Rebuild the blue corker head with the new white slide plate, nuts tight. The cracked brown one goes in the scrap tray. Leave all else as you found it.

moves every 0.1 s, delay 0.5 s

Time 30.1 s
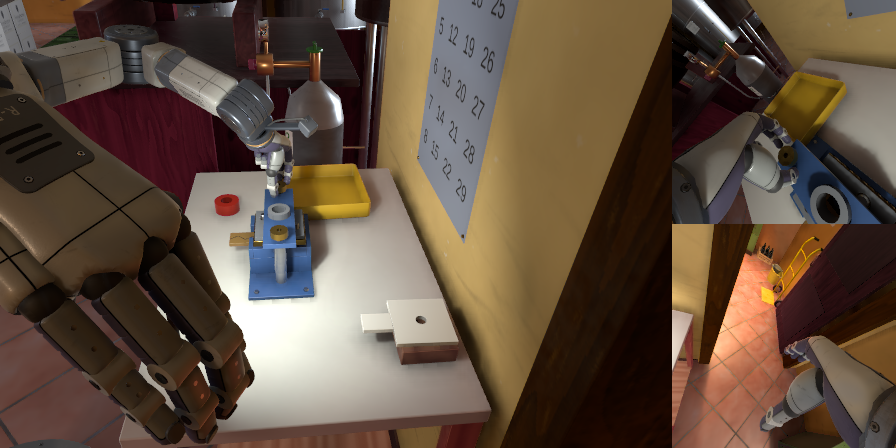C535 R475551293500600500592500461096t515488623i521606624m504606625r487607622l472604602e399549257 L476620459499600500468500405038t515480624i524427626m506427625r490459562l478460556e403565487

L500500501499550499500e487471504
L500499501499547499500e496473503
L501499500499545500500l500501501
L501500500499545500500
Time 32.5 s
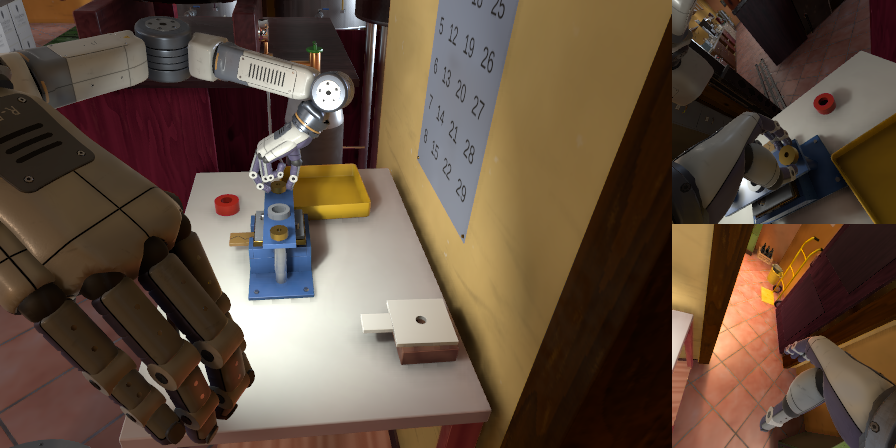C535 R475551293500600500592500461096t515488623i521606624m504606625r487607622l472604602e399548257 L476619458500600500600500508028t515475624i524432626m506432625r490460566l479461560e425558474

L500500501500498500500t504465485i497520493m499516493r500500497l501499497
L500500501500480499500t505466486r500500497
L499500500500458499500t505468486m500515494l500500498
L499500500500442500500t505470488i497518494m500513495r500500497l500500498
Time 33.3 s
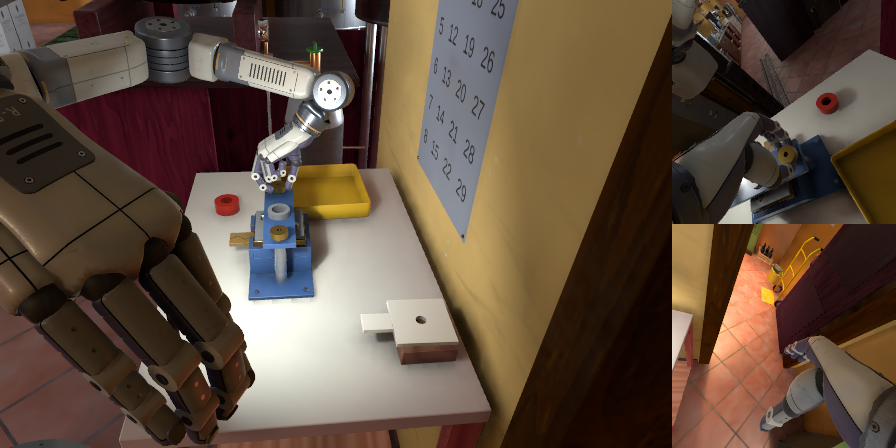C535 R475551293500600500592500461096t515488623i521606624m504606625r487607622l472604602e399548257 L476619459500600500597500522021t513471624i525435625m505435624r490460561l479460555e425559474

L500500500499437499500m499508497r499499499l500499499
L500501500499438500500t505480494m500508497l500499499e442518520
L499501500500439500500t504480494i498513496
L500500500500441499500r500499499e449510511
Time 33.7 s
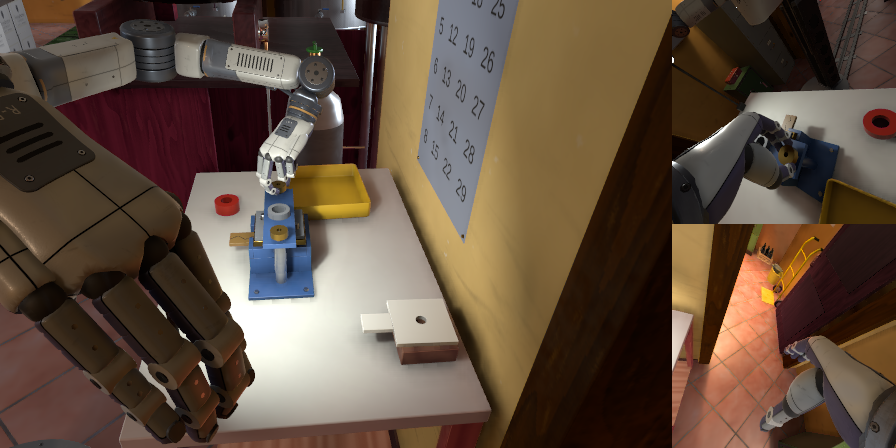C535 R475551293500600500592500461096t515488623i521606624m504606625r487607622l472604602e399548257 L476619459500600501552499585022t514472624i525435625m506435624r490459558l479459553e416561481

L500500500500444499500t504479493
L500500500500448499500t504477492i498514496m500509497r500498499e467501504
L500500499500451499500t504475492i497515496
L500500499500453499500t504473491i497516495m500511496
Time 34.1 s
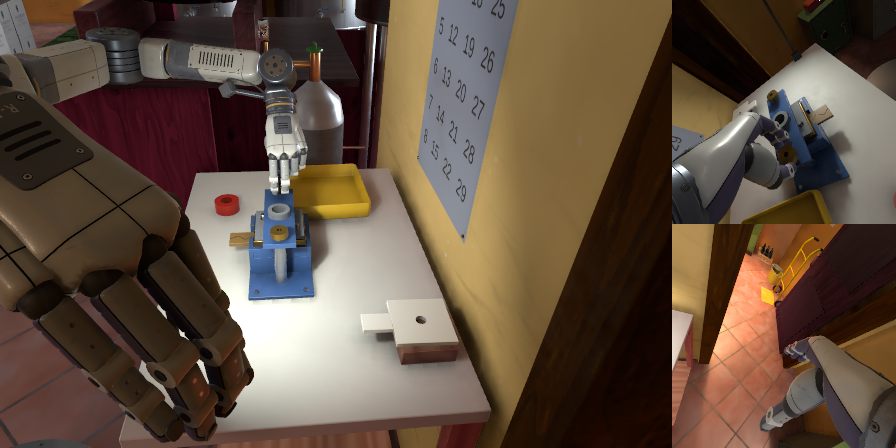C535 R474551293500600500592500461096t515488623i521606624m504606625r487607622l472604602e399548257 L476619459499600500473499596022t515472624i524434625m506435625r490459557l478458551e396566489

L500501499500454500500m500510496e494495501
L500501500500454500500t505476491i498515495m500509496e502502500
L501501500500453500500t505479493i498513496m500508497
L501501500500449500500t505480494m500507498
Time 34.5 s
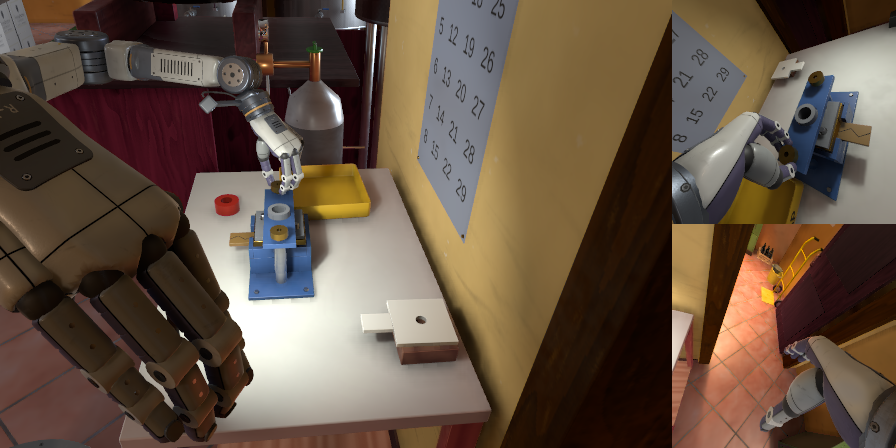C535 R474551293500600500592500461096t515488623i521606624m504606625r487607622l472604602e399548257 L476619459499600501416499554022t515472624i525435625m506436625r490457556l478458551e379568492

L501501499500445500500i497512496e537499495
L501501499500441501500t504480494m500506498
L501501500500439501500
L501501500501438501500
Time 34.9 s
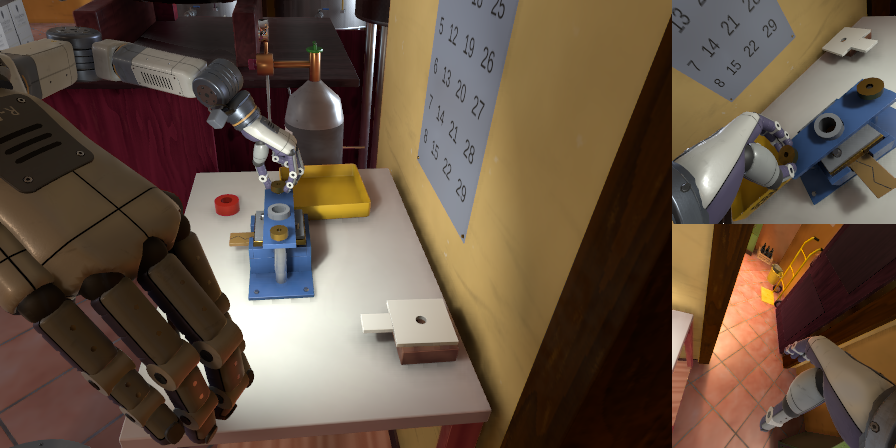C535 R475551293500600500592500461096t515488623i521606624m504606625r487607622l472604602e399548257 L476619459500600500400500496022t514472624i525435626m506436625r490457556l478458551e376566492

L501501500501437501500t505478493m500507497
L501500500501437501500
L501500500500439502500t506476492i498513496m500508497
L501500500500448502500t506475492
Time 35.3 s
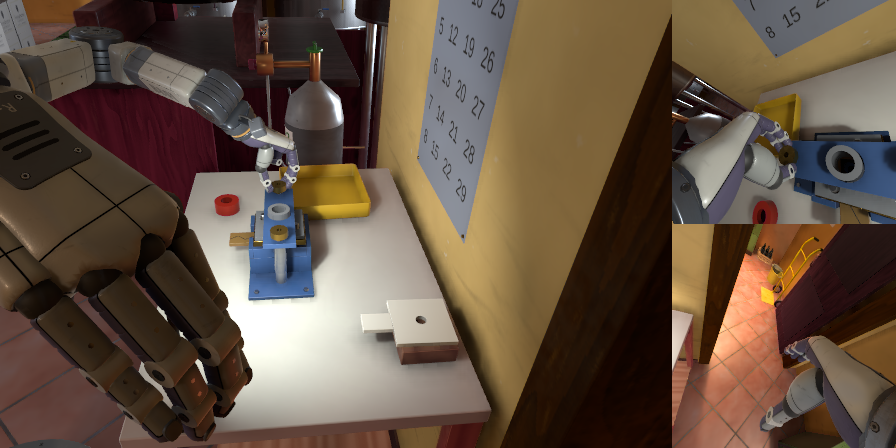C535 R474551293500600500592500461096t515488623i521606624m504606625r487607622l472604602e399548257 L476619459500600499428500431023t514473624i524435625m506436625r490457556l478458551e387566491

Re499500500 L501501500500456502500e528489482
L501500500500462501500e521484484
L501500500500470501500t503487497i499507498m500504499
Lt499500500i500501500m500501500
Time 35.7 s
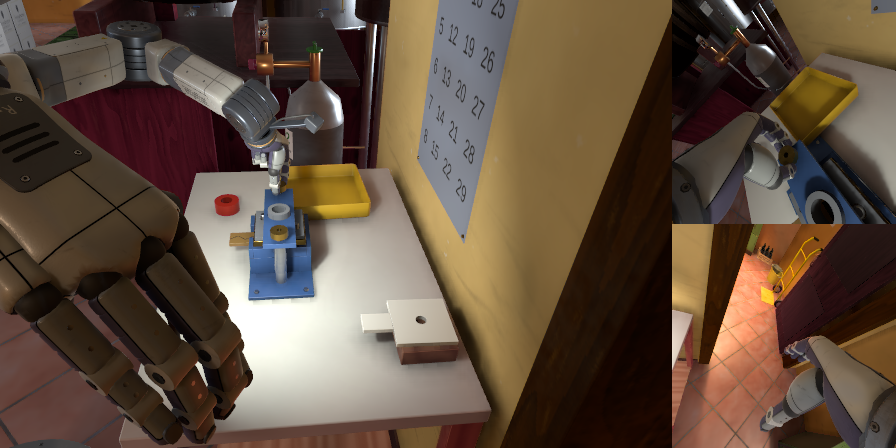C535 R474551293500600500592500461096t515488623i521606624m504606625r487607622l472604602e399548257 L476619459501600500501500400023t514473624i523435625m506436624r490457556l478458551e408562485

L501500501500507501500t500503500i500498500m500498500
L501500501500533501500t501504500i500496500m500496500
L501501500500552501500t501506500i500493500m500493500r500501502l500501501
L500500500500561501500t501505500m500493500r500504504l500500503
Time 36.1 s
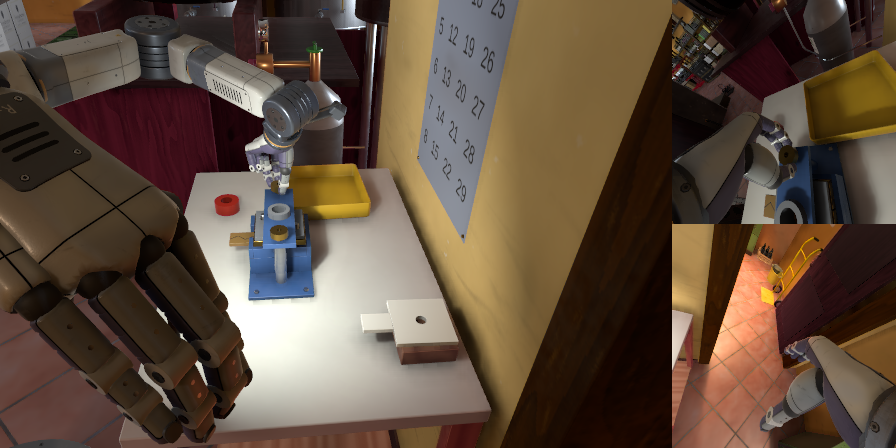C535 R474551293500600500592500461096t515488623i521606624m504606625r487607622l472604602e399548257 L476619459501600500555500416022t515473624i524435626m506436625r490457556l478458551e420559478

L499499500500561500500t500503500m500496500r500501505l500501504
L499499500500561500500r500501503l501502506e446528524
L499500500500562500500t500499500r500499504
L500501500499562500500r500500503l500501502
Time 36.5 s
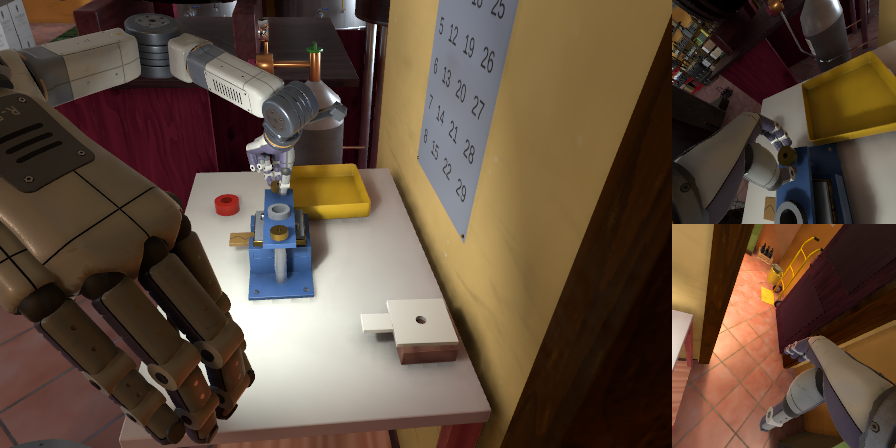C535 R475551293500600500592500461096t515488623i521606624m504606625r487607622l472604602e399548257 L476619459500600500539500408030t514476624i524432626m506432625r490457556l478458551e419558478

L500500501500561500500r500499503l500500502
L500500501500559499500r500500502e450520506
L500500500499557499500r500500502e459505505
L500501501499553500500e472486505
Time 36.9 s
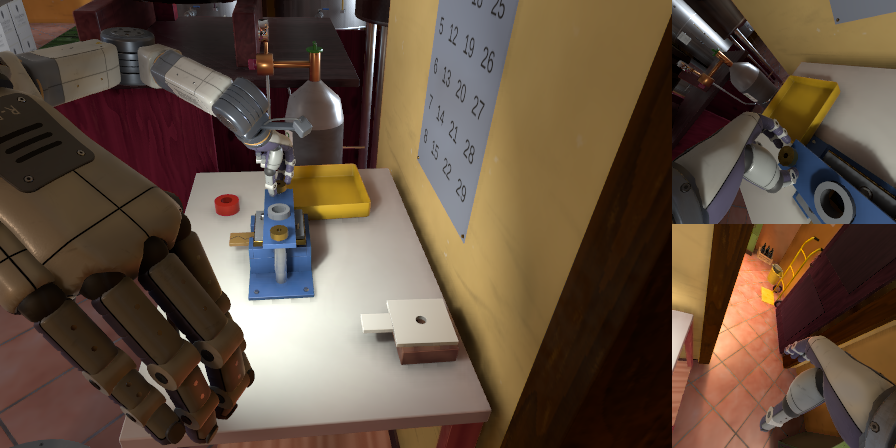C535 R475551293500600500592500461096t515488623i521606624m504606625r487607622l472604602e399548257 L476619459499600500460500409038t515480624i524427626m506427625r490459561l478460556e404565486

Re502503502 L500500501499551500500r500501501e485470505
L500500501499548500500r500501501e497473503
L501499500499546500500
L502499500499546500500
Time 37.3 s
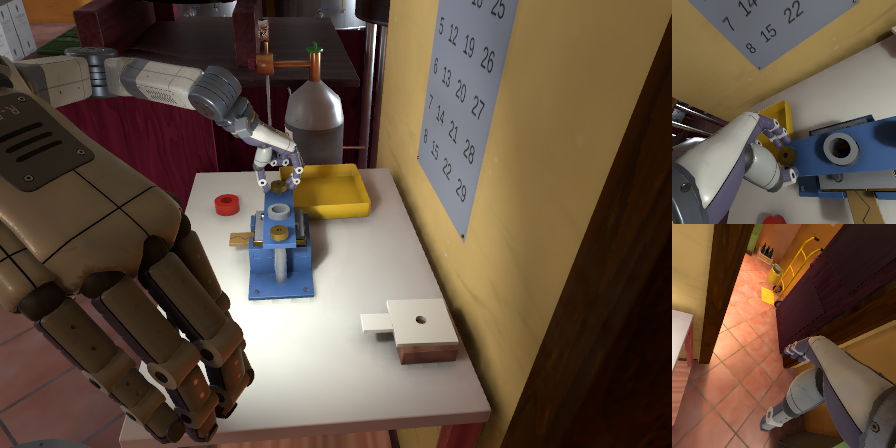C535 R475551293500600500592500461096t515488623i521606624m504606625r487607622l472604602e399548257 L476619458499600501406500465037t515479624i524427626m506427625r490459564l478460559e382575491

L501500501499549500500l501501501
L501501501499552500500e533506495
L500500500499557500500
L500500499500560500500
